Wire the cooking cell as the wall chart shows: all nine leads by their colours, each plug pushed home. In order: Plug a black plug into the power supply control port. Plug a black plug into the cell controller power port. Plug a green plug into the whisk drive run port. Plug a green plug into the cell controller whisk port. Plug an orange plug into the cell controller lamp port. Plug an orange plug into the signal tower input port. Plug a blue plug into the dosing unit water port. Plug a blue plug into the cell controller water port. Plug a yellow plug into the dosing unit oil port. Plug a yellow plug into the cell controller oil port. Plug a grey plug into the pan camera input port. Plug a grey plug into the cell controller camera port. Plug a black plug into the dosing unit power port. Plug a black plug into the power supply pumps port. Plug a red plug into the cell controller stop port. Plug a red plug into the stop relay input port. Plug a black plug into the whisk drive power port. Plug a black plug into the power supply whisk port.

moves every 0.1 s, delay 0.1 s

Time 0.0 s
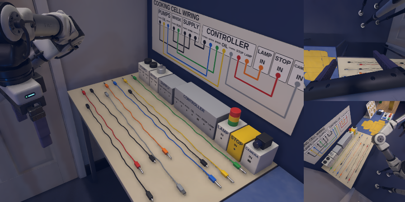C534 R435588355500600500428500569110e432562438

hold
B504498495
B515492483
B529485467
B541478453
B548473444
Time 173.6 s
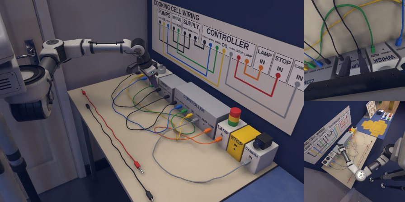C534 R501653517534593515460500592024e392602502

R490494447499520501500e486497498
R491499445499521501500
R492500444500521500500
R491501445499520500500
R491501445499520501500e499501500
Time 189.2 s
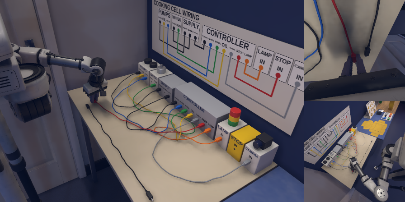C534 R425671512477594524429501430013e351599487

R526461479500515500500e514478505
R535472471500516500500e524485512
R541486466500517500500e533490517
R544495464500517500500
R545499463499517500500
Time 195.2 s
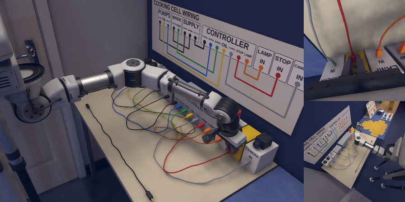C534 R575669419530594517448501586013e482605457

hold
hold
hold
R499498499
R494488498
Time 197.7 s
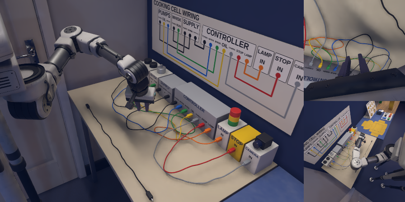C534 R484651465506594534401502513024e408588501

R449500529500485501500e440501499
R449500529500485501500e438501495
R449500529500485500500e437503490
R449500529500485500500e438504485
R449501529500485501500e439504481
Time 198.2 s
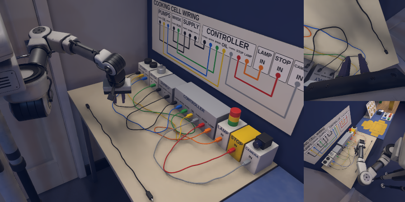C534 R458651480497594534401502486024e375589497

R449501528500485501500e442503476
R450503528500485500500e445503472
R451510527500485500500
R453517526499485501500
R462520521500487501500
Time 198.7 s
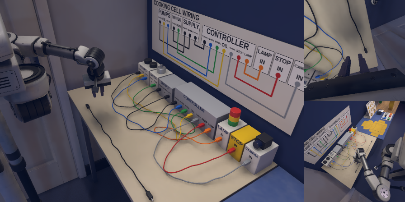C534 R432654495488594532408502460024e348593483

R472519516500490500500
R483515510
R489510506500498500500
R495505503
R498502501
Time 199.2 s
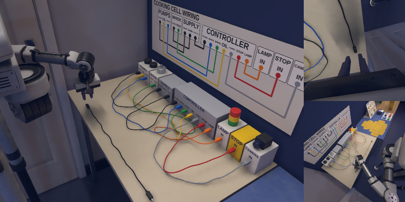C534 R420662501484594529414501449024e340597478

hold
hold
hold
R499508502e500500500
R498517503500499500500
R496524505500498500500
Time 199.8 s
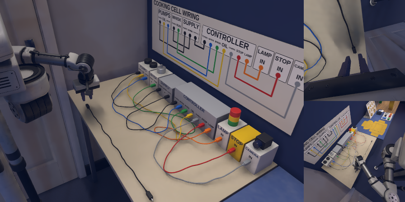C534 R420666502484594529414501449024e340598478

R496526506
R496524506500499500500
R497519505
R498513504
R498508503
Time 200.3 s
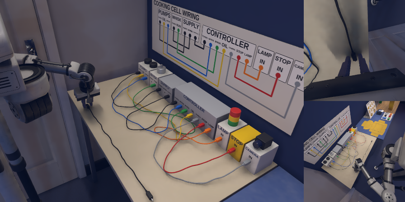C534 R418677505483594529415501447024e340605478

R499504501
hold
hold
R500500500500500500476
hold
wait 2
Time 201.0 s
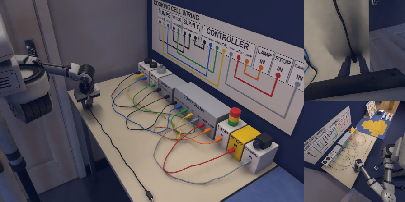C534 R418678505483594529415501447019e340605478

hold
hold
R501498500
R504489502500502500500e503490502
R507479504500505500500
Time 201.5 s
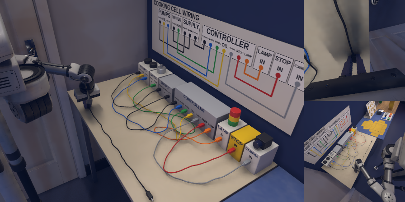C534 R418676505483594529414501448013e340604478

R510470506500511500500
R513468507500517500500
R518470511500519500500
R524475514500520500500e510486506
R529483518500520500500
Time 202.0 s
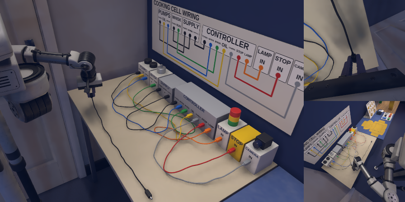C534 R426661510492594533403501474013e342596479

R532490519500520500500
R534496520500520500500
R534499520501520500500e521502516
R534500520501520500500e521502515
R534500519500520499500e521504514
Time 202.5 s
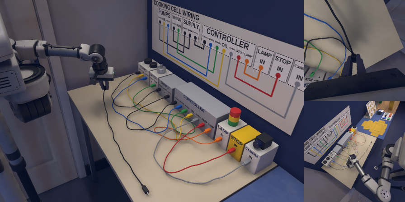C534 R444658520504594534401500510013e353596487

R534500519500520499500e520505513
R533500520500520500500e521506513
R533501520500520500500e523506513
R534502520500520499500e522507512
R534504519501520499500e521509511
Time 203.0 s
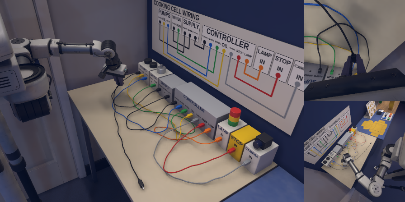C534 R461659531516594530411501545013e364599494

R533506519501520500500e523510511
R533508519500520500500e526510511
R533510519500520499500e526511510
R532512519500520499500
R530511519501519500500
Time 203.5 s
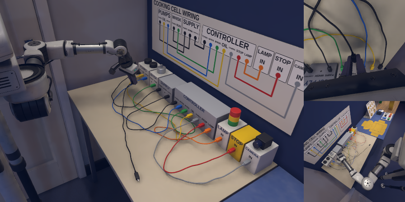C534 R478663541526594523433501574013e378605500

R527510516501516500500
R522508513501513499500
R515506509500507499500
R510504506
R506502503
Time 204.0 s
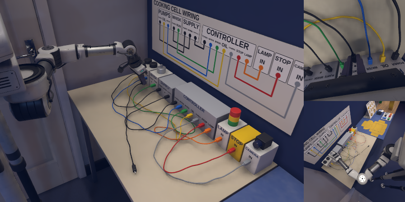C534 R489667547530594518448501585013e388610502

R503501502
Re502496501
hold
hold
hold
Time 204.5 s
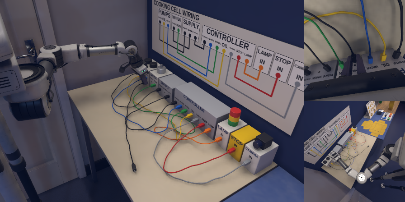C534 R489668547530594518447501585013e389609502

hold
R503500499500501500500
R506499499
R508499500
R508499502
R507500503
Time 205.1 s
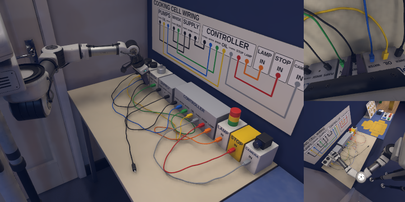C534 R492667548530594518448501586013e392609503

R506500503
R507500504
R509500504501500499500
R510499506
R510499506
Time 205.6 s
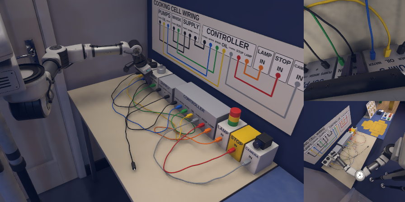C534 R495668549530594518448501585013e395610503

R508499505501500498500
hold
hold
R503499502
R500499500502500498514
R500499499502500498511
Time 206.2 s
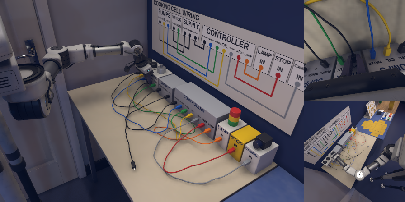C534 R495668549531594518448501585013e395610503

R500499499
hold
R499498500
R496489496e494492500
R491478490500501500500
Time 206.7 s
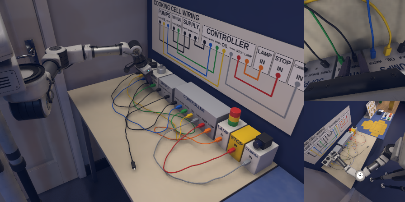C534 R495667549532593519448500585024e393609503

R488469482500505500500
R487468473499511500500e479482496
R489473464499515501500e478485495
R491482457499518501500e482494496
R495491452499519501500e483498496
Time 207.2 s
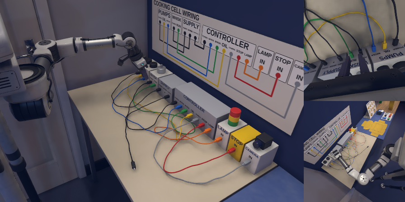C534 R490653536534593514462500593024e383603501

R497498450500520500500
R498501450500520500500
R498501450499520500500
R498501450499520501500e495502499
R497500450499519501500e495500499
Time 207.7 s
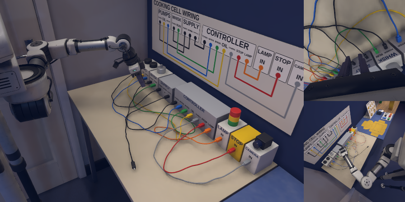C534 R488652510537593501497500600024e377604500

R497500450499519501500e499501500
R497501450499519500500e500503500
R497500451500520500500
R496500450500519500500
R497500450500519500500
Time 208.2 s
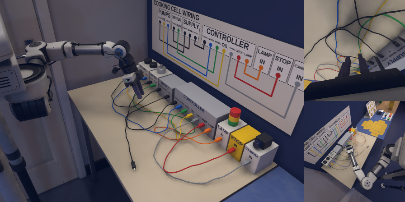C534 R486651484535593490531499595024e378605500

R497501451499519500500e510503503
R497500451499520501500e514501504
R496500451500519501500e517498504
R496500451500519500500e519502504
R497499451500519500500e522501505
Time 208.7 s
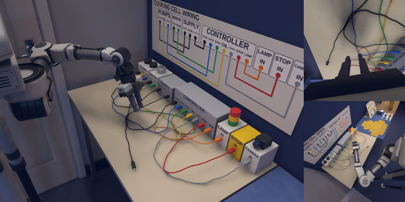C534 R485652458529594479561499579024e385606502

R496500451499519500500e526502504
R496501451500520500500e529499504
R496503452500519500500e533501503
R496506453500519500500e537500501
R496512454499519500500
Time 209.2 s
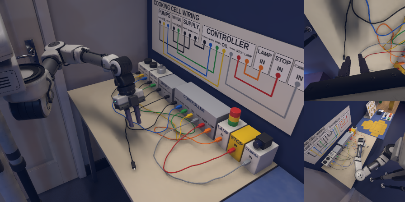C534 R483652433520594471585498553024e402606503

R496518457500519500500
R497519465500516500500
R497518474500512500500
R498513483499507500500
R499509490
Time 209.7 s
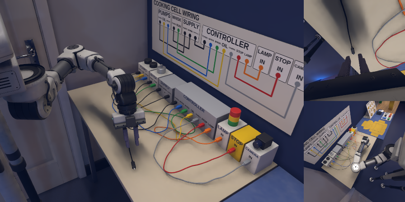C534 R481661414511594467596498527024e417610502

R500505495
hold
hold
R500500500
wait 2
R500508498
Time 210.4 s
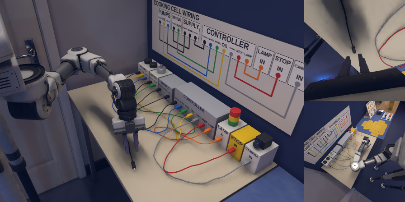C534 R481663412511593466596499527024e419611502

R501516496500501500500e506504498
R501523494
R501525494
R501522494
R502517495
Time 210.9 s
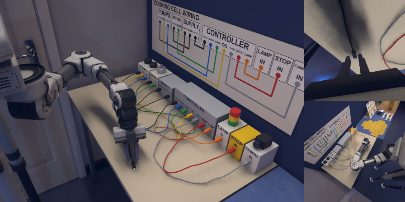C534 R482673409510593466597499526024e422616501

R501512496
R501508497
hold
hold
R500500500
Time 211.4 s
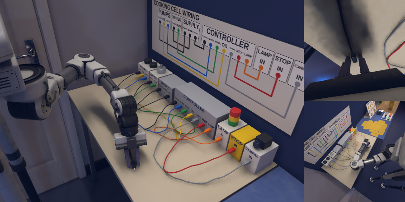C534 R482677408510593466597499526024e423618501

R500500500500500500476
hold
hold
hold
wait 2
R500494502500499500500
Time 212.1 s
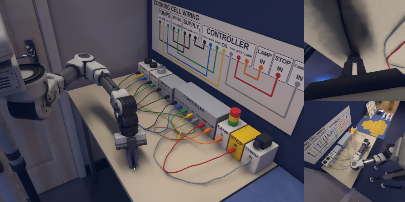C534 R482677408510593466597499526013e423618501

R500484505500497500500
R501473511500493500500e489482503
R502465516500486500500
R502465524500482500500
R502472532500480501500
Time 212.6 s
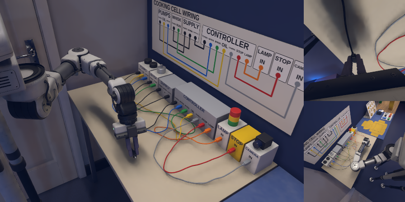C534 R483663415517593468590499543013e416610502

R503482539500480501500
R504491543500480500500
R504497544500480500500e463497500
R504499545500480500500e466496498
R504500545501480500500e469498498
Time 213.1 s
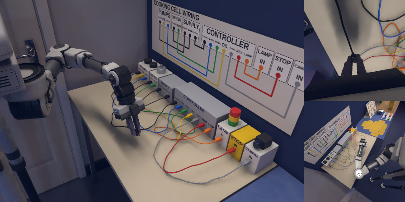C534 R485658437526593475569500572013e396607503

R503501545501480500500e472500497
R504500546500480500500e476498496
R503500546500480500500e477498496
R503500546500480500500e481498496
R504500546501480500500e484497497
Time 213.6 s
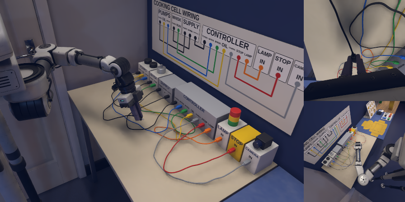C534 R486658461533593486539500592013e383607501

R504500545501480500500e490495497
R504500545500480500500e492497497
R504499545500480500500e493497499
R503500545500480500500e495499499
R505500545501480500500e501496500
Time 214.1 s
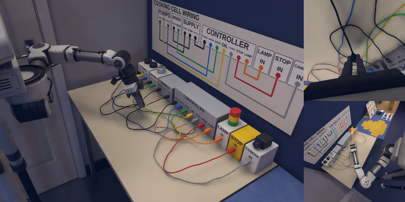C534 R488658485535594498504500600013e379606500

R507504545501480500500e505500501
R512505543500480500500e511498502
R517507541500480500500
R522510537501480500500
R527513534501480500500
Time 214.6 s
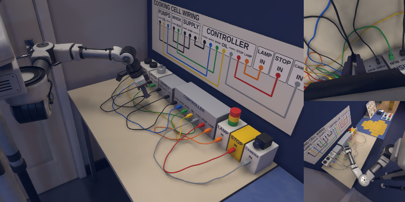C534 R495661507533594510468501595013e386606502

R527514529501482500500
R523512524501485499500e527503504
R517509517501490499500
R512506511
R507506506
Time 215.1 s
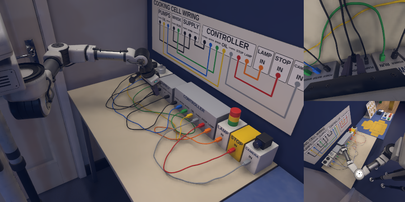C534 R506667518530594518448501585013e398608503

R504501504500500500500
R501500501
hold
hold
hold
R503500499
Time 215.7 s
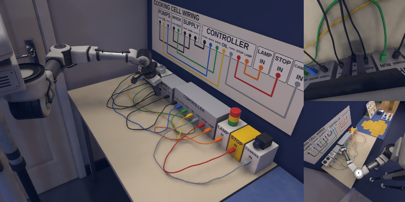C534 R507668519530594518448501585013e399608503

R507500498
R509500499
R508500501
R507500502
R506500503
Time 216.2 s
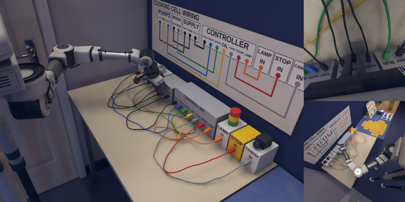C534 R510668519530594518448501585013e403609503

R507500504
R509500505501500499500
R509500505501500498500
R509500505
R507500504
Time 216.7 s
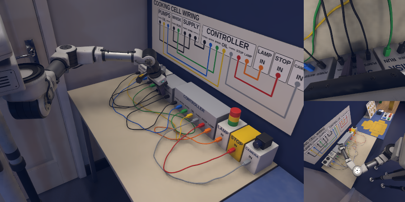C534 R513668521530594518448501585013e406610503

hold
hold
R503500502e498498501
R501500500501500498515e496497500
R501500500501500498511
R501500500
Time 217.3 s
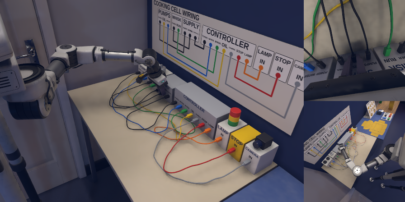C534 R513668521531593518448501585013e405609503

hold
hold
hold
R499498500
R496489498
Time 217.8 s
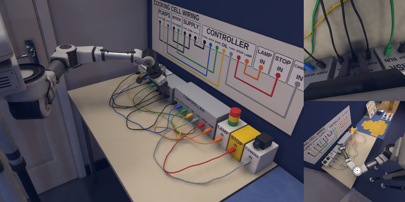C534 R513668521532593519448501585024e405609503

R493477496
R488465492
R484458488500500500540e483475498
R478458484500500500540
R473462479500500501540
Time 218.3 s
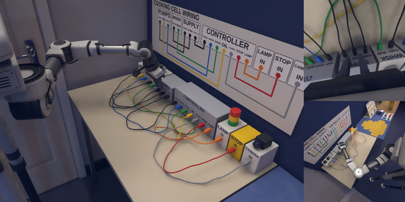C534 R507653517532593519448501585024e397600503

R469468475499500501540
R466473472499500500540e469485494
R465475470500500500540e467484492
R465477470500500500540e469484490
R471482475499500501540
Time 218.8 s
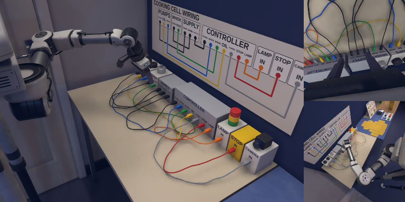C534 R490637503532593519448500585064e381591499

R478486482499500501540
R486491488499501500528
R492495493
R497498497
R499500499
